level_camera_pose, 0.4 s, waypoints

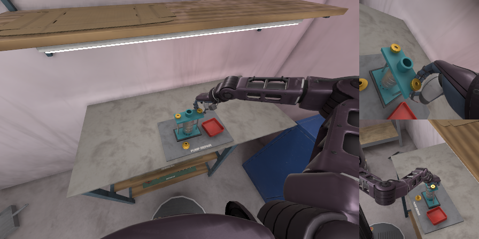R 101 433 401, 1 100 -1, -68 1 73, 29, tips 13 17 104, 20 60 106, 6 59 105, -8 34 47, -18 35 43. Base. Head -7 52. Camera 1523, 0 78 62, 100 0 0
R525608350501600499432501573029t500500500i500500500m500500500r500500500l500500500 B500500500 E500500

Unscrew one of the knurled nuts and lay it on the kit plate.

R525608351500600499504501600031i500503500m500502500r500499503l500499503
